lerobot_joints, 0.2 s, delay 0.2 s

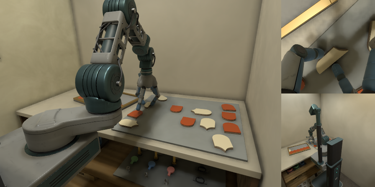R joints 48 -52 30 104 0 47 92, 564 -100 28, 0 0 -100, 3 -100 0, 31, tips 0 -25 158, 124 0 139, 0 25 157, -124 0 138. Torso joints 588. Base. Camera -218 -453 379, 84 43 -33, 43 -90 -5
{"j1.pos": 48.3, "j2.pos": -51.7, "j3.pos": 29.7, "j4.pos": 103.7, "j5.pos": 0.0, "j6.pos": 46.7, "j7.pos": 91.7, "grip.pos": 19, "thumb_x.pos": 0.0, "thumb_y.pos": -25.2, "thumb_z.pos": 157.6, "index_x.pos": 123.6, "index_y.pos": 0.0, "index_z.pos": 138.6, "middle_x.pos": 0.0, "middle_y.pos": 24.9, "middle_z.pos": 157.1, "ring_x.pos": -124.4, "ring_y.pos": 0.0, "ring_z.pos": 137.7, "t1.pos": 588.5, "forward.pos": 0.0, "left.pos": 0.0, "turn_left.pos": 0.0}

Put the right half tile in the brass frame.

{"j1.pos": 48.2, "j2.pos": -51.6, "j3.pos": 30.3, "j4.pos": 103.8, "j5.pos": 0.0, "j6.pos": 45.9, "j7.pos": 91.8, "grip.pos": 14, "thumb_x.pos": 0.0, "thumb_y.pos": -20.5, "thumb_z.pos": 157.3, "index_x.pos": 124.0, "index_y.pos": 0.0, "index_z.pos": 138.8, "middle_x.pos": 0.0, "middle_y.pos": 21.0, "middle_z.pos": 157.1, "ring_x.pos": -124.6, "ring_y.pos": 0.0, "ring_z.pos": 138.1, "t1.pos": 588.3, "forward.pos": 0.2, "left.pos": 0.0, "turn_left.pos": 0.0}
